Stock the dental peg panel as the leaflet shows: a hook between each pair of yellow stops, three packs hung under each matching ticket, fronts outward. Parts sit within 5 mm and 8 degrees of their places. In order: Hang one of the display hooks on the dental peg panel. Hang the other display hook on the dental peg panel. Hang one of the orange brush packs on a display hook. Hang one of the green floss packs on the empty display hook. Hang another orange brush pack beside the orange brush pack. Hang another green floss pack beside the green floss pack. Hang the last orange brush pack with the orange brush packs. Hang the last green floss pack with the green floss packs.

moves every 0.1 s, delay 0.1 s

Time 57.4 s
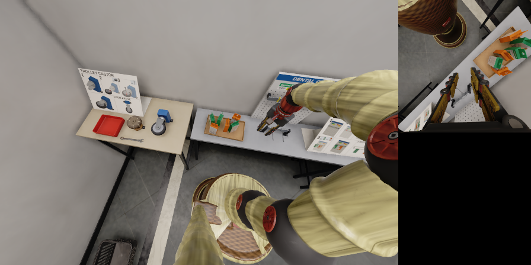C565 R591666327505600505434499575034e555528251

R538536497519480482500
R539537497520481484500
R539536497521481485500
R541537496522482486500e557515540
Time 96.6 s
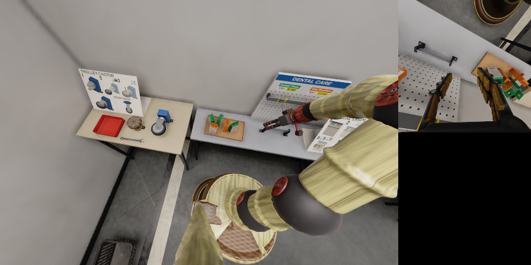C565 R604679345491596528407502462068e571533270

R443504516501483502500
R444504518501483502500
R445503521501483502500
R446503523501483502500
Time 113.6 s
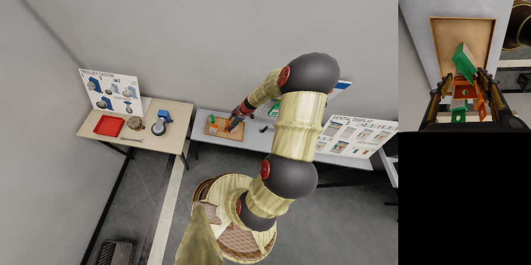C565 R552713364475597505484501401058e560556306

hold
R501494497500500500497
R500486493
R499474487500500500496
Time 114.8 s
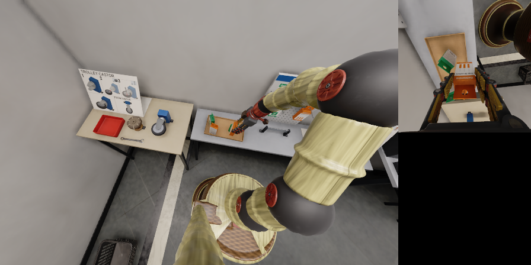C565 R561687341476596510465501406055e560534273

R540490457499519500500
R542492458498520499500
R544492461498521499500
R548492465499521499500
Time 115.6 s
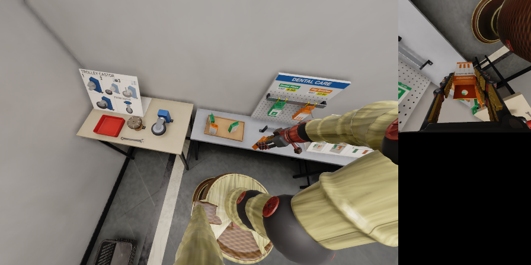C565 R597680314484596521420500440055e565530254

R558492495499524499500
R559491502499523499500
R558491508499523499500
R557491513499522499500
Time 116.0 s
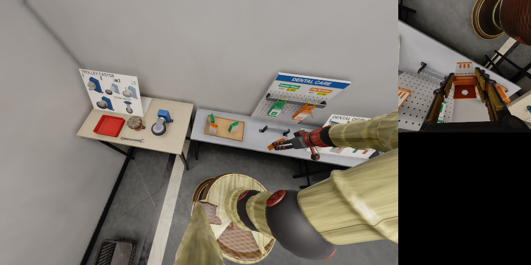C565 R620677313492597524405500468055e573531255

R555491518500522499500
R554491520500521499500
R553492522500520499500
R550492525500519499500
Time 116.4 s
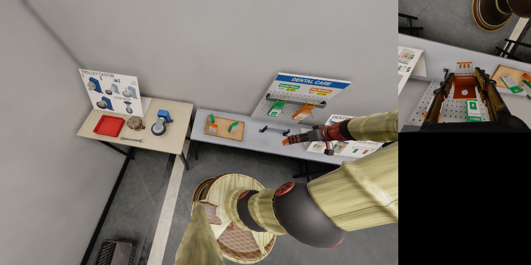C565 R641674320499597525400500497055e582534260

R544493528501517498500
R534494529501512498500
R520496529501507499500
R510497526
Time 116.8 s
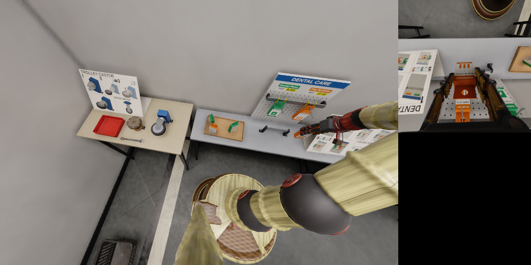C565 R658673331505597525401500517055e589539267

R504498522
R502498514
R500498507
hold
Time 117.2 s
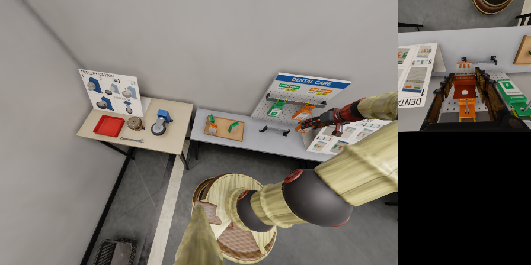C565 R660672339505597525402500518055e591540270

hold
hold
hold
hold
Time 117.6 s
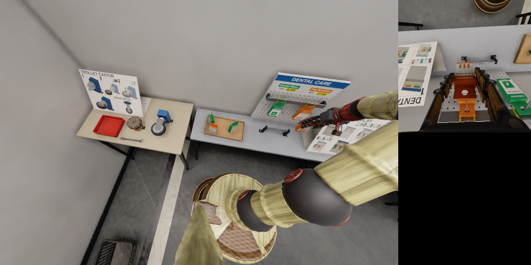C565 R660673340505597525402500518055e591540270

hold
R498498499
R497498499
hold
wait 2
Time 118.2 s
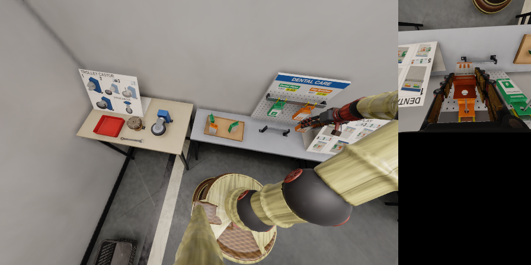C565 R660672340505597525402500518055e591540270

R499498504
R500499509
R500499514500501499500
R501500516
R502499519501500499500
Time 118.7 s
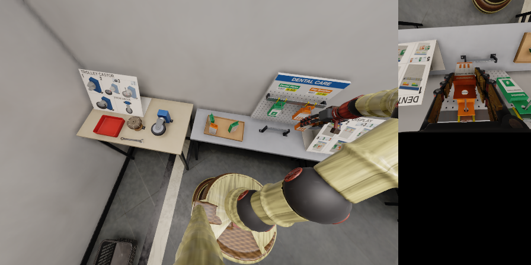C565 R660673344506597525402501519055e592542273

R503500521
R504500521
R503500519
R501500515
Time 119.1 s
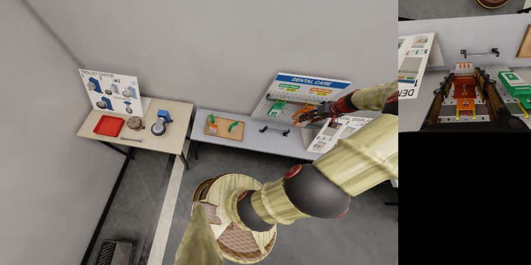C565 R662674352506597525402501519055e594545278

R500500510
hold
R499499500
hold
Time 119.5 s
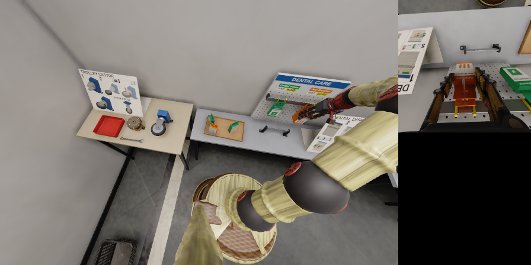C565 R662674356506596526402501519055e595546279

hold
R499498499500500499513
hold
R498498499500500500500
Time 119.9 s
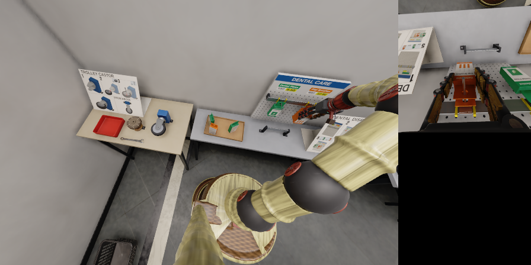C565 R662675356507596526402502519055e595546279

hold
R499498499
hold
R498498494
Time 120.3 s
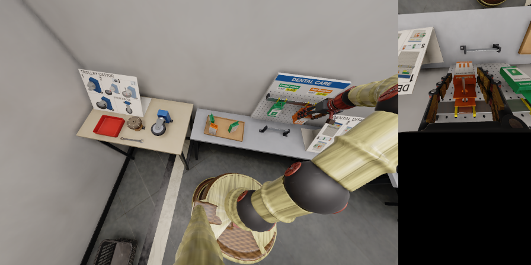C565 R662675356506596526402501519068e595546279

R496498485
R491498475500502500500
R486499468499505500500
R477500469498511500500
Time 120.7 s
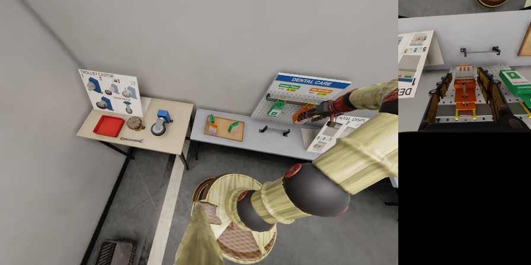C565 R660675349507596526402501521068e592543274

R467502476496519501500
R459503484495526502500
R455504490495529503500
R454505493495530503500
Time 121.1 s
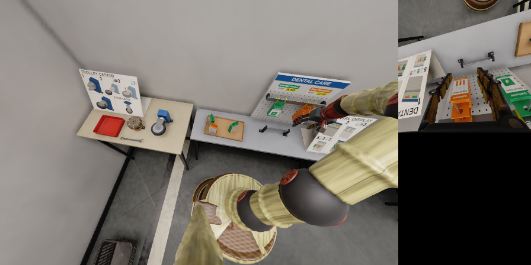C565 R648676341511598519412501547068e583538272

R454505495495531504500
R455504496496531504500
R456504498498531504500
R456503501499531504500
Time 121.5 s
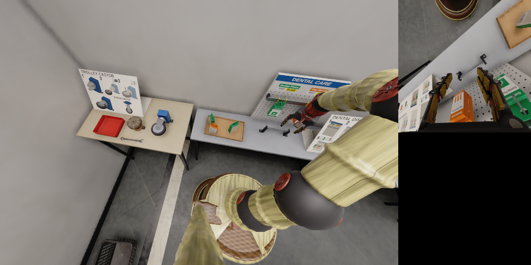C565 R630678339512599508438502579068e575536273

R455503503499531503500
R456504505500531502500
R456504507500531502500
R457504510501532501500
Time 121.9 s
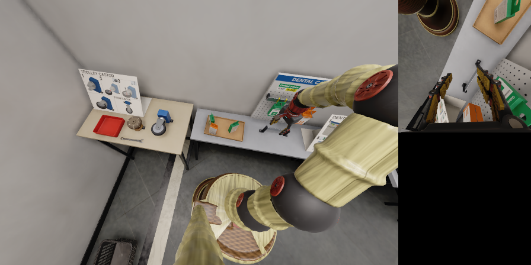C565 R613680341512599502477501597068e568536276

R458503512501531499500
R459504513501531498500
R459503515500531497500
R460503518500531496500
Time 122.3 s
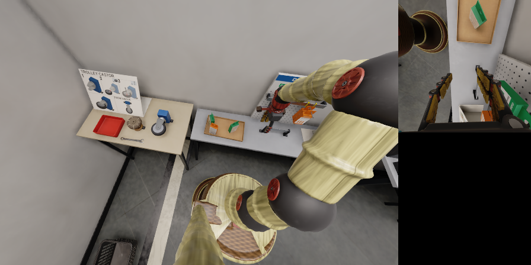C565 R596682346514599497520500598068e562537281

R461503520499531495500
R461504520498530495500
R461504520497530495500
R462504521496530495500
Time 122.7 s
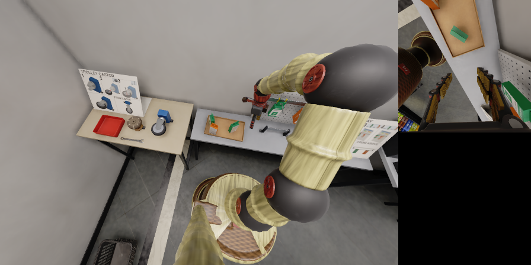C565 R580684354518597487559500581068e555542291

R462505520495530495500
R465507519495528496500
R470509516496524498500
R479512511497517499500
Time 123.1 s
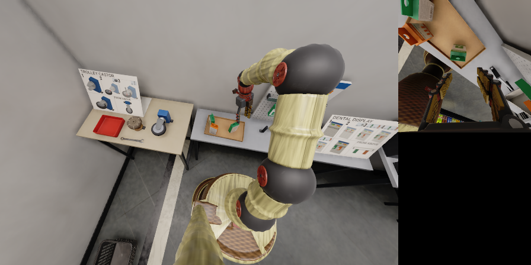C565 R566687362517595473586499551068e550551304

R489514505499509500500
R496513500500504500500
hold
hold
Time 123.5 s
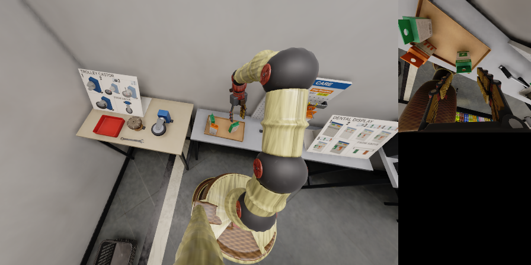C565 R561693364515594468592499540068e549555308

hold
R501499499
hold
hold
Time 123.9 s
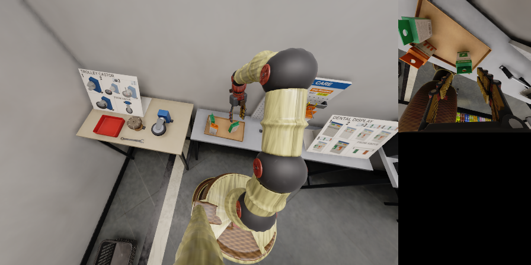C565 R561693364515594469592499540068e549555309

hold
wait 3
R502498498
R503498498
hold
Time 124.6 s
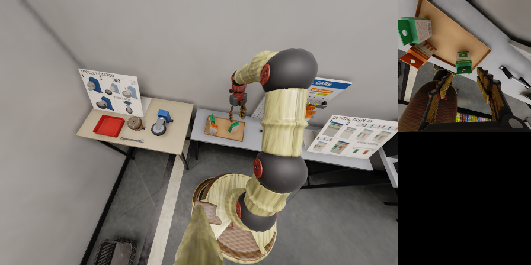C565 R561693364515594469592499540068e549555308

hold
hold
R499505499500499501500
R499513499500498501500
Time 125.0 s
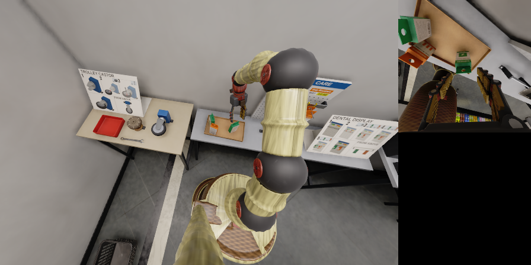C565 R561693364514594469591499540068e549555309

R499525499
R500531499500499501500
R500534498
R501530499
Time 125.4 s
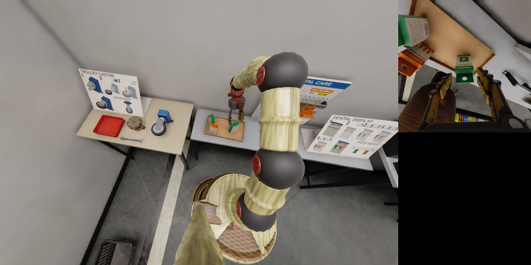C565 R561705364514594468591501542068e550562314

R500522499
R500515498
R500507498
hold
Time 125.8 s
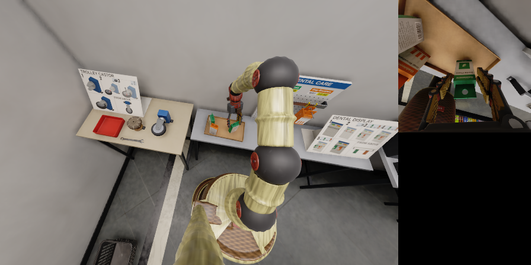C565 R561713364514594468591501542068e550566318

hold
R501498499500500501500
hold
hold
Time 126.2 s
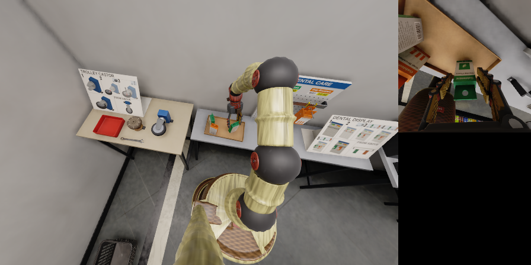C565 R561713364513594469591502542068e550566318

hold
R501498499500500500486
hold
hold
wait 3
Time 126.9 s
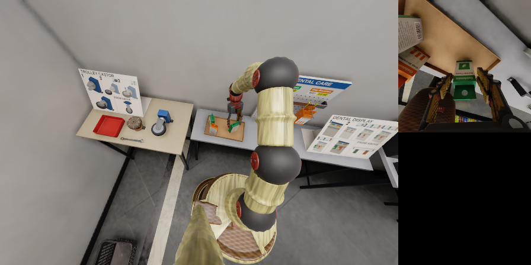C565 R561713364513594468591502542063e550566318

hold
hold
R500494498
R500485498
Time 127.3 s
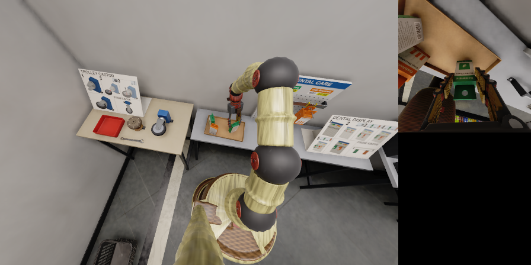C565 R561712364513594468591502542055e550566317

R502472498501498500500
R505461497502495500500
R510460494502489501500
R516467490503482503500
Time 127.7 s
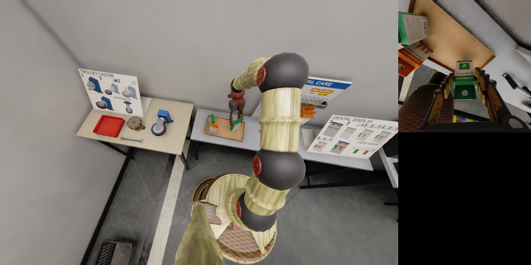C565 R563700363515595472587501549055e550557310

R521476488504476504500
R524481487505473504500
R524484486505471505500
R523487486505470506500
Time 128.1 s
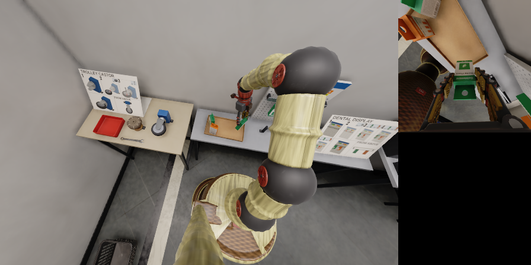C565 R571692359517597484564501577055e553547298

R523488486504470506500
R524489485503470505500
R524490485502470504500
R524490485501470504500
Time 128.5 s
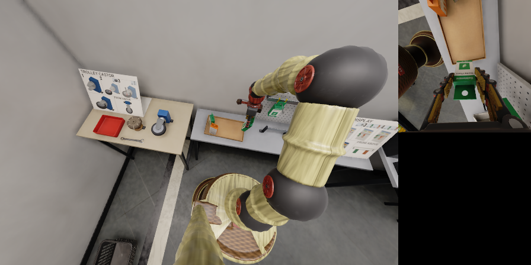C565 R580688354513599496527500596055e557541287

R524489485500469503500
R524489485499469501500
R524489484499469500500
R524489485500469499500
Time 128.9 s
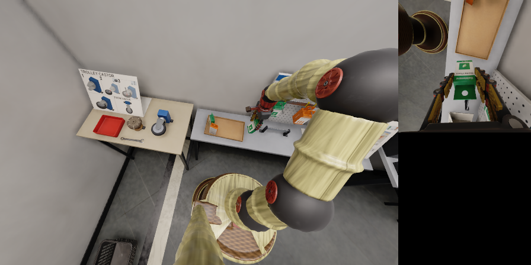C565 R589684348511599501485501599055e561537280

R524489485501469497500
R523489485501470496500
R523489485501470495500
R523489486502470495500
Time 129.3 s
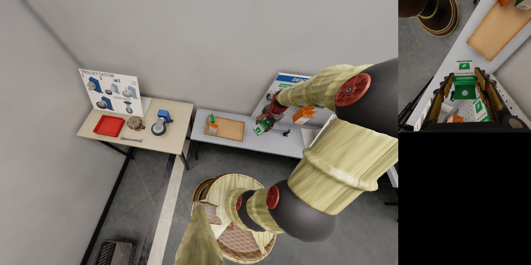C565 R598681343513599508445500584055e562534272

R523489487504470494500
R523489487505470494500
R522489488505471495500
R521489491505473496500
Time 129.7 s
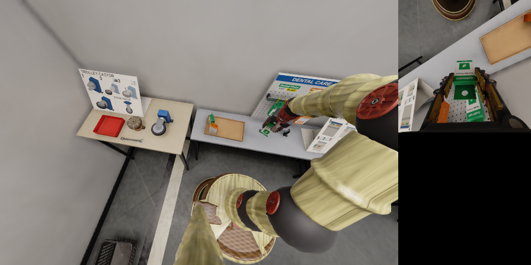C565 R608677338514597521416501555055e563531263

R519490495505475497500
R518492500505477498500
R516493506504480498500
R514494515503486498500
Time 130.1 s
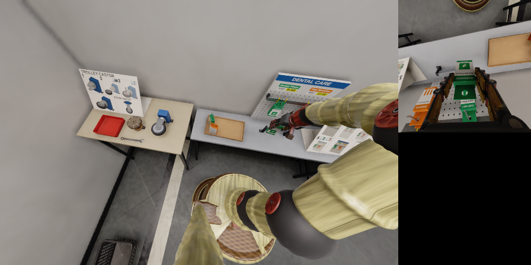C565 R615674338509595531403501526055e566531260

R510496521502492499500
R506497523
R503498518
R501498510
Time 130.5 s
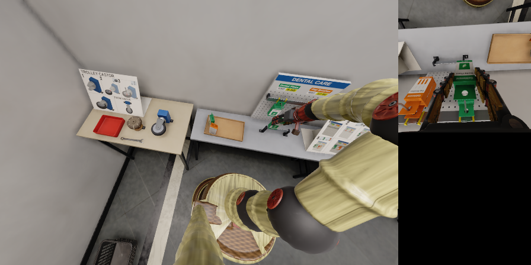C565 R618673347507594533402501519055e569533264

hold
hold
hold
hold
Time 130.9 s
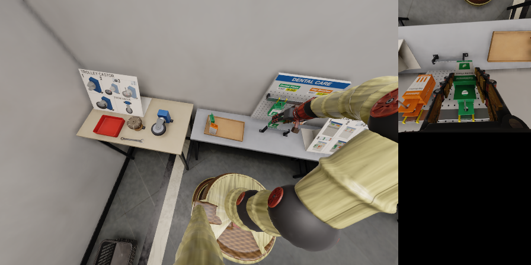C565 R618673348508594533402501519055e569533265

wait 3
R499498499
hold
hold
R499498500
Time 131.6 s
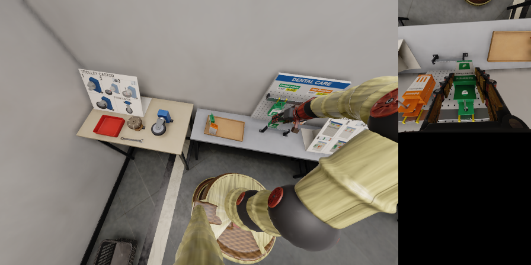C565 R618673348508594533402501519055e569533265

R501497503
R502496508
R503497512
R503499515500499500500
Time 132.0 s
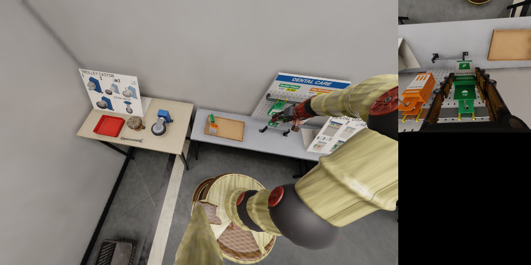C565 R619672351508594533402501519055e570534267

R503500518
R504500521
R504500521
R503501519
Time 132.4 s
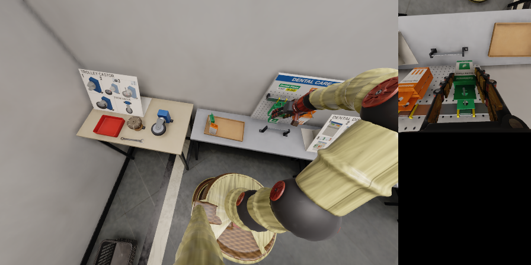C565 R621673359507594533402501518055e572536272

R502500514
R501501509
R500499504
hold
